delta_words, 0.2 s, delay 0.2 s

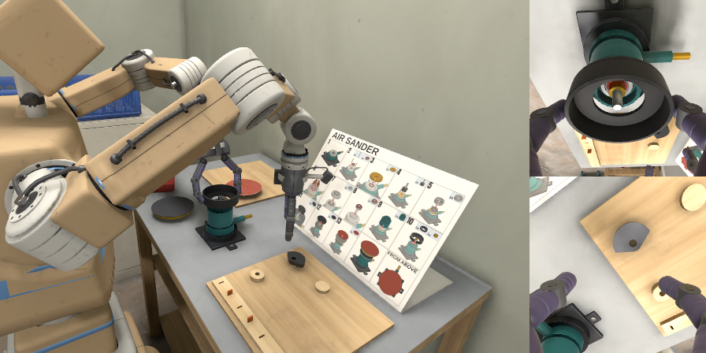R 77 415 662, 0 100 0, -4 0 -100, 76, tips 0 -47 146, 0 46 146. L -96 399 767, 19 94 -28, 83 0 56, 88, tips 0 54 146, 0 -51 147. Base. Camera 524, 2 41 91, 100 -5 0

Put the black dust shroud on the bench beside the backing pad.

R left 36 up 18 away 21 ccw 34 open 1t500500500i500500500 L left 18 up 25 away 38 tipaway 0 close 15t500486500i500523499 B500500500
